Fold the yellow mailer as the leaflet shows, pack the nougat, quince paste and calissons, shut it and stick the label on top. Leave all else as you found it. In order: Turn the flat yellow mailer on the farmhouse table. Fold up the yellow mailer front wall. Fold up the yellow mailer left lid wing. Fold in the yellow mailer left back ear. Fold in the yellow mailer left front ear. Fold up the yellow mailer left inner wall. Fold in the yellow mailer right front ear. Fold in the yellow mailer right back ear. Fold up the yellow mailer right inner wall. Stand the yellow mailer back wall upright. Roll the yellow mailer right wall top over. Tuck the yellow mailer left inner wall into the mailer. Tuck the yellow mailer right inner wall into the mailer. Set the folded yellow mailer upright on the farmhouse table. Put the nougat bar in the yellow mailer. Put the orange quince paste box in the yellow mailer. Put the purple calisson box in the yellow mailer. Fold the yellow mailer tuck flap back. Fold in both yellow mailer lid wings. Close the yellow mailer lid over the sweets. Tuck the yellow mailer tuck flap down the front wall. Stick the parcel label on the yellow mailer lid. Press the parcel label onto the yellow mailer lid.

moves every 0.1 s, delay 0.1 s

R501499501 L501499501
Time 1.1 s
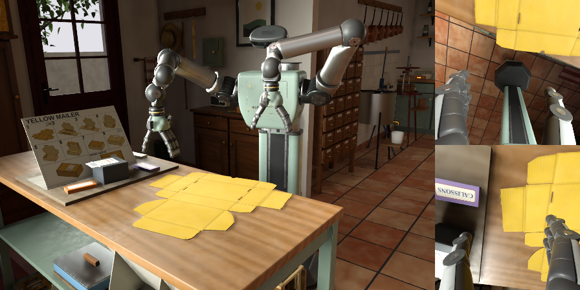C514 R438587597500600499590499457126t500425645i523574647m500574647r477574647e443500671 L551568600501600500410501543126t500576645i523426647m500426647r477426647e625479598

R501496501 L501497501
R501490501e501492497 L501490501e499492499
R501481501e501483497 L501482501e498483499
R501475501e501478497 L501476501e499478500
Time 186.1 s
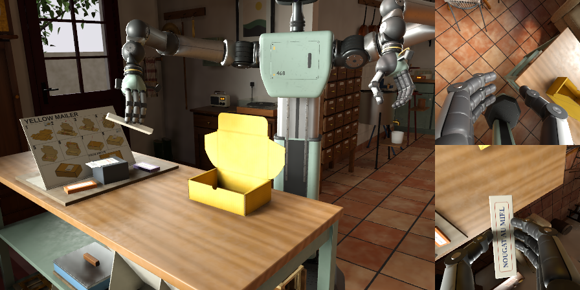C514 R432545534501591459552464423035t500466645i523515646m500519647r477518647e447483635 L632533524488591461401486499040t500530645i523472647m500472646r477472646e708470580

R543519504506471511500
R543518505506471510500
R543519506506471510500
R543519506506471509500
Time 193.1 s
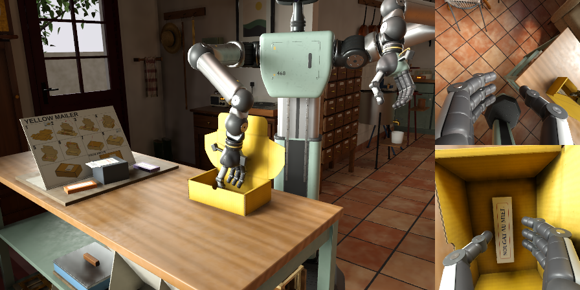C514 R506605547488598516562495578052t500464645i523533646m500533646r477533646e484496589 L632533524487591461401486499040t500530645i523472647m500472646r477472646e708470580

R499471502494500499500
R499471502494500499500
R500471501494500498500
R500471501494500498500
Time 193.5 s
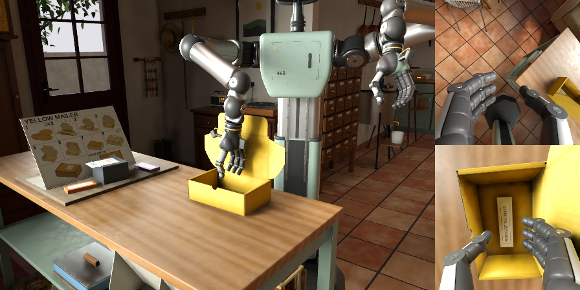C514 R506592547489599506562502578052t500464645i523533646m500533646r477533646e477488594 L632533524487591461401486499040t500530645i523472647m500472646r477472646e708470580

R499472502494500499500
R499471502494500499500e490481512
R499470502494500499500
R499470502494500499500e493478513
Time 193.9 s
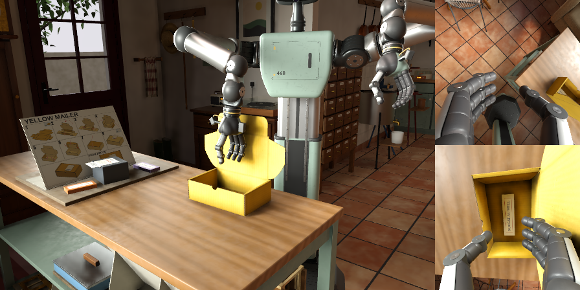C514 R506580547491600496562509578052t500464645i523533646m500533646r477533646e471480600 L632533524487591461401486499040t500530645i523472647m500472646r477472646e708470580

R500471502494500499500e495476513
R500471502494500498500e494479514
R499471502494500498500
R499472502494500499500
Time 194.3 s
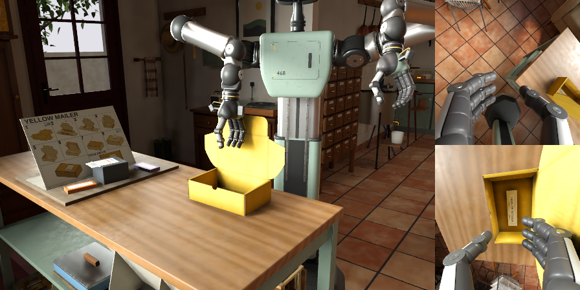C514 R506567547492599487563515577052t500464645i523533646m500533646r477533646e467470607 L632533524487591461401486499040t500530645i523472647m500472646r477472646e708470580

R499472502495500499500
R500471501494500499500
R499471501494500499500
R500471502494500499500
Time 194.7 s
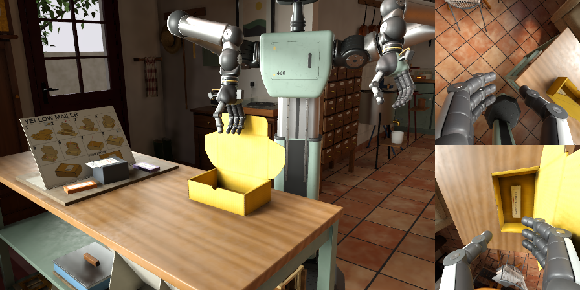C514 R506555547494597478563521575052t500464645i523533646m500533646r477533646e464465614 L632533524487591461401486499040t500530645i523472647m500472646r477472646e708470580

R500471502494500498500
R499471502494500498500e495489516
R499472502494500499500e497486516
R500471502494500499500e500482517
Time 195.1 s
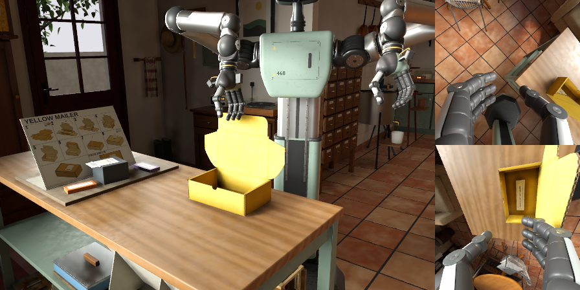C514 R506542547496595469563527573052t500464645i523533646m500533646r477533646e461461621 L632533524487591461401486499040t500530645i523472647m500472646r477472646e708470580

R500471502494500499500e499483517
R500478502495500499500
hold
hold
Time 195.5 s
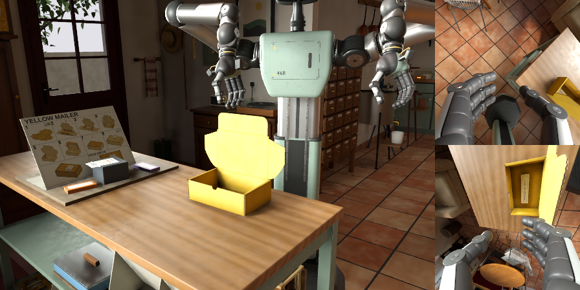C514 R507532547497592461564532570052t500464645i523533646m500533646r477533646e460455629 L632533524487591461401486499040t500530645i523472647m500472646r477472646e707470580

hold
hold
B499496500
B498486500
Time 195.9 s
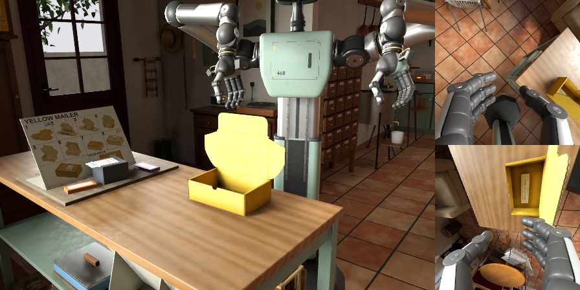C514 R506532547497592462563532570052t500464645i523533646m500533646r477533646e460455629 L632534524487591461401486499040t500530645i523472647m500472646r477472646e707470580

B497472501
B495460502
B493450502
B492442502
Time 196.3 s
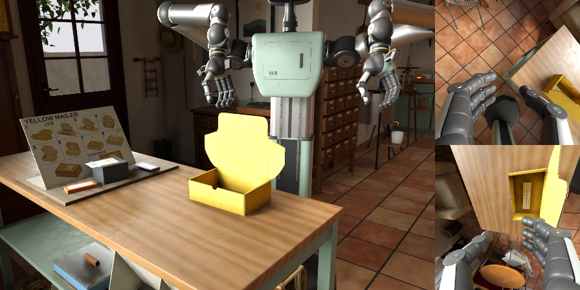C514 R495532552496592462563532571052t500464645i523533646m500533646r477533646e450455633 L621534529487591461401486498040t500530645i523472647m500472646r477472646e698469585

R499499502 B493439502
B493442502
B493446502
B494453501
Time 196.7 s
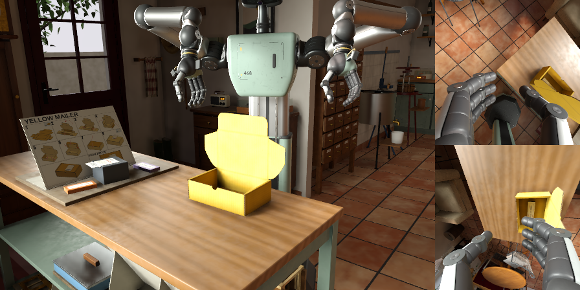C514 R470532563497592461563532571052t500464645i523533646m500533646r477533646e427455643 L596533541488591461401486498040t500530645i523472647m500472646r477472646e675470597

B495464501
B497476501
B499489500
hold
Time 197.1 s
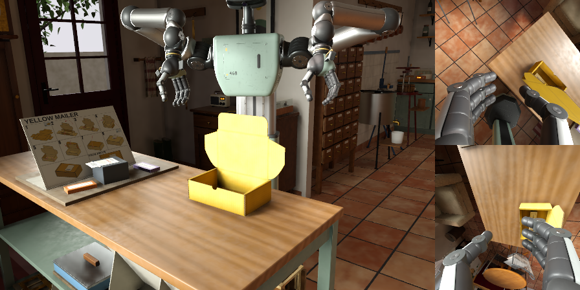C514 R457532569498592461563532571052t500464645i523533646m500533646r477533646e412455649 L583533548488591461401486498040t500530645i523472647m500472646r477472646e660470604

hold
hold
hold
hold
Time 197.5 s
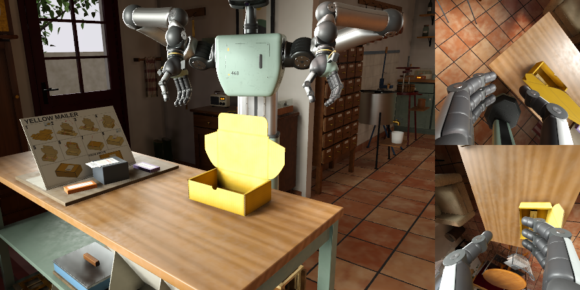C514 R460532568497592462562532571052t500464645i523533646m500533646r477533646e411455649 L585534546488591461401486498040t500530645i523472647m500472646r477472646e659470604

hold
hold
hold
hold
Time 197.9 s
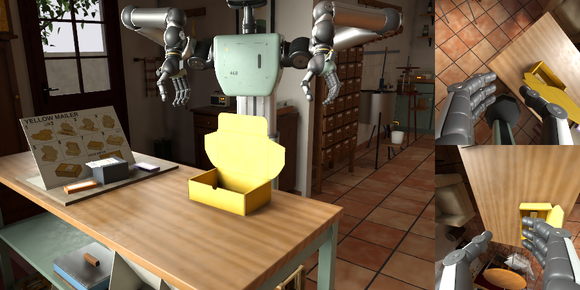C514 R458532569497592461563532571052t500464645i523533646m500533646r477533646e411455650 L584533547488591461401486498040t500530645i523472647m500472646r477472646e659470604

R478511497500512495500t500499500i500503500m500502500r500502500
R454523494501524489500t500495500i500506500m500506500r500506500
R443529493501528487500t500492500i500509500m500509500r500509500
R443528493501529488500t500490500i500510500m500510500r500510500e483525512
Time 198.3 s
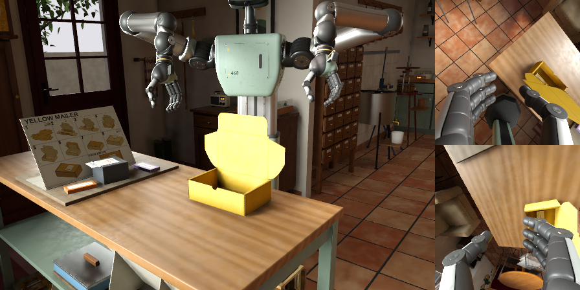C514 R446538567498593463580524555056t500462645i523536646m500536646r477536647e407460652 L585534547488591461401486498040t500530645i523472647m500472646r477472646e659470604

R446527494501529489500e487521510
R447526495501529490500e489520509
R448526497502528491500e492519505
R447525498502528492500e494517502
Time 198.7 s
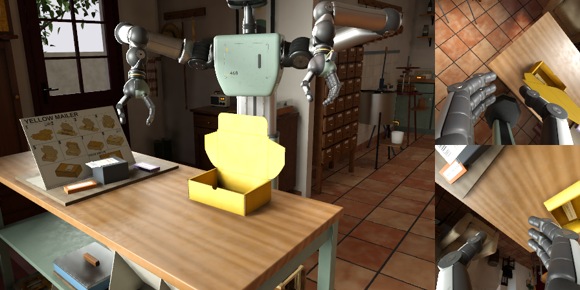C514 R422551564498594466599507515072t500454645i523544646m500544646r477544647e400471658 L584533547488591461401486498040t500530645i523472647m500472646r477472646e659470604

R446525499502528494500e496515499
R445525500502529494500e498514496
R446525502502528495500e499513495
R446525505502528496500
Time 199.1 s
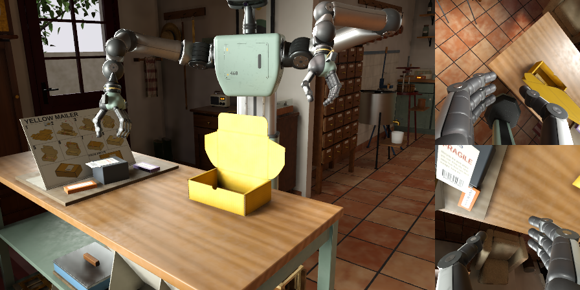C514 R397562564495595470596496472073t500454645i523545646m500545646r477545646e398477658 L584533547488591461401486498040t500530645i523472647m500472646r477472646e659470604

R447524506502528497500
R446524507503528498500
R446524507503528498500
R450522506503526499500
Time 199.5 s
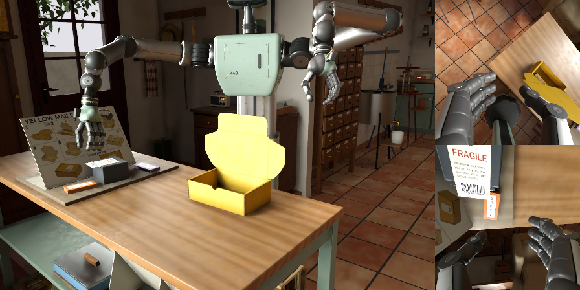C514 R373574567489597478575493435073t500454645i523545646m500545646r477545646e398484654 L584533547488591461401486498040t500530645i523472647m500472646r477472646e659470604

R470513505502516500500
hold
hold
hold
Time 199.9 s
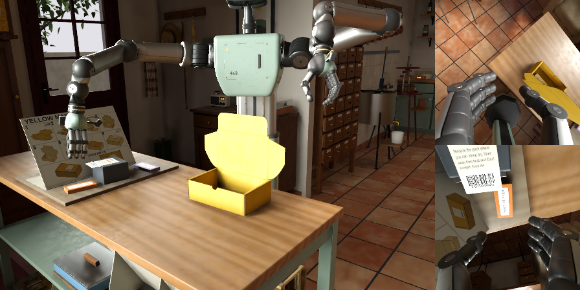C514 R362579569487598483561494421073t500454645i523545646m500545646r477545646e401489647 L584533547488591461401486498040t500530645i523472647m500472646r477472646e659470604

R501498501
hold
R500509500501500499500
R501524501502500498500
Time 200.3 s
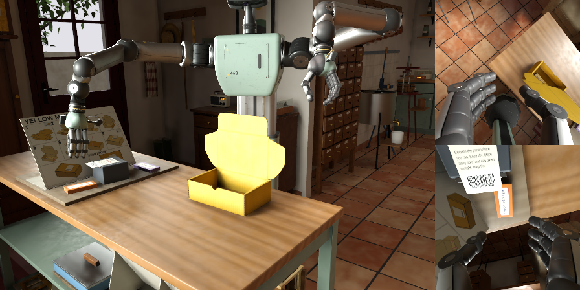C514 R362579569487598483561494421073t500454645i523545646m500545646r477545646e401488647 L584533547488591461401486498040t500530645i523472647m500472646r477472646e659470604

R502535501503500498500e511518480
R502538501503500498500e513520478
R503537501503500498500
R503537501504500498500
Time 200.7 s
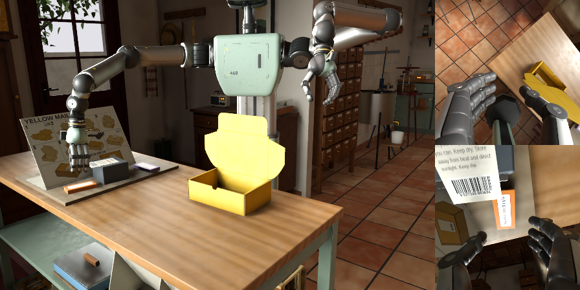C514 R362592569490599487561496421073t500454645i523545646m500545646r477545646e404495640 L584533547488591461401486498040t500530645i523472647m500472646r477472646e659470604

R502534502503500498500
R502527501502499499500
R501519502
R501515501
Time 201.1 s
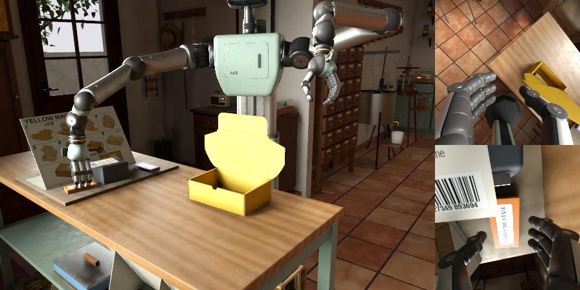C514 R363609569493599492561498421073t500454645i523545646m500545646r477545646e412507631 L584533547488591461401486498040t500530645i523472647m500472646r477472646e659470604

R500510502
R501504502
hold
hold
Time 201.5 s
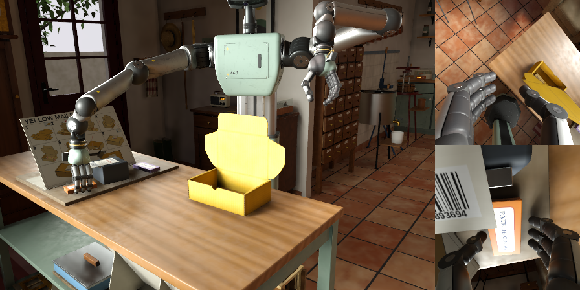C514 R363612569493599492561498421073t500454645i523545646m500545646r477545646e414512629 L584533547488591461401486498040t500530645i523472647m500472646r477472646e659470604

Rt500502500i500498500m500498500r500498500
Rt500506500i500494500m500495500r500495500
hold
Rt500505500m500495500r500495500
Rt500505500i500494501m500495500r500495500
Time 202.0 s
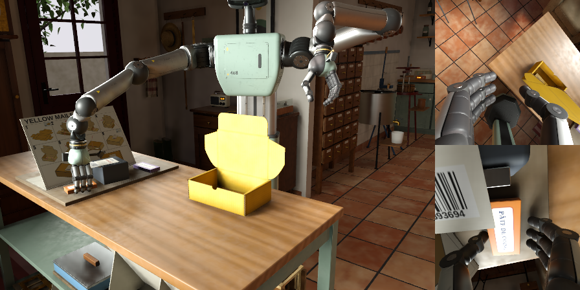C514 R363612569493599492561497421065t500458645i523543646m500541646r477541647e414512629 L584533547488591461401486498040t500530645i523472647m500472646r477472646e659470604

Rt500500501m500495500r500495500
Rt500499500m500495500r500495500
Rm500495500r500495500
Ri500495500m500495500r500495500
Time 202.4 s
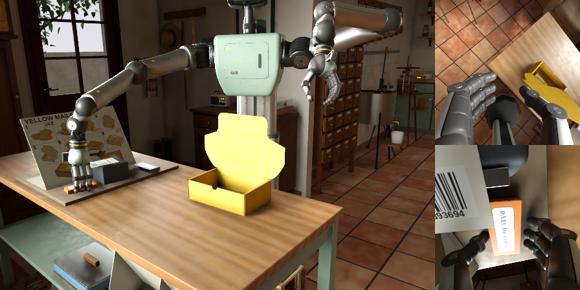C514 R363612569493599491561497421059t500459645i523542647m500535646r477535647e414512629 L585533547488591461401486498040t500530645i523472647m500472646r477472646e659470604

R500501503m500495500r500495500
Rm500495500r500495500
Ri500495500m500495500r500495500
Rm500495500r500495500
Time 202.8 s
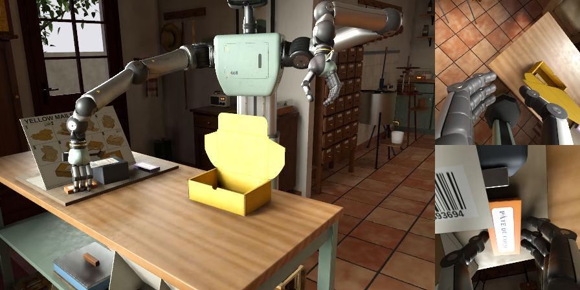C514 R363612569494599491561497421054t500458645i523541646m500530646r477530647e414512629 L584533547488591461401486498040t500530645i523472647m500472646r477472646e659470604

Rm500500501r500495500
Rm500501500r500500499
Ri500495500r500501500
hold
Rt500503500i500499500m500498500r500499500
Rt500510499i500496500m500495499r500495499
Rt500516498i500492499m500492498r500492498
R500499502t500517497i500490499m500491498r500491498
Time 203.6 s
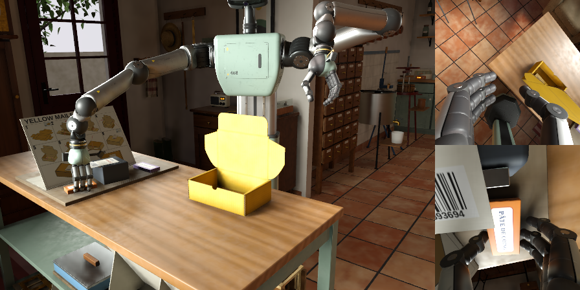C514 R363612569493599491561497421053t500458645i523541646m500529647r477529647e414512629 L584533547488591461401486498040t500530645i523472647m500472646r477472646e659470604

R497492500t500517498i500489500m500489498r500489498
R494482497t500517497i500495500m500487497r500488497
R493474495t500516497i500497500
R493470495r500487497e509494489
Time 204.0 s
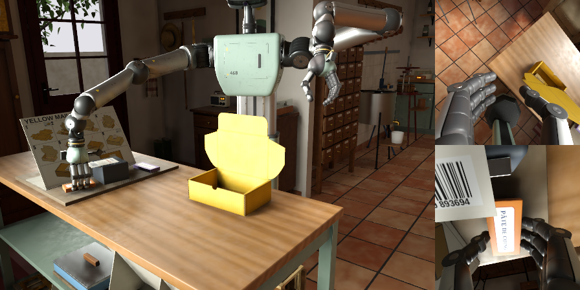C514 R361609568493599492561498421050t500462645i523532646m500529647r477528647e415511628 L584533547488591461401486498040t500530645i523472647m500472646r477472646e659470604

R496463497
R500458501499501500500
R505462507497501499500
R508468510496500499500
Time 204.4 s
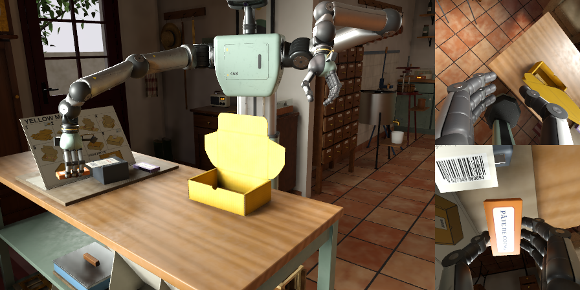C514 R359594566493599491561497421050t500462645i523531646m500529647r477528647e414503627 L584533546488591461401486498040t500530645i523472647m500472646r477472646e659470604

R509470511496500499500
R509473509496500499500
R506483505
R503493502
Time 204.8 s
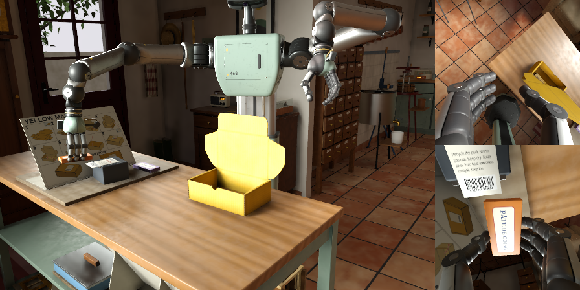C514 R362581569494599485561492421050t500462645i523531646m500529647r477528647e403491643 L584533547488591461401486498040t500530645i523472647m500472646r477472646e659470604

R502498500
hold
hold
hold
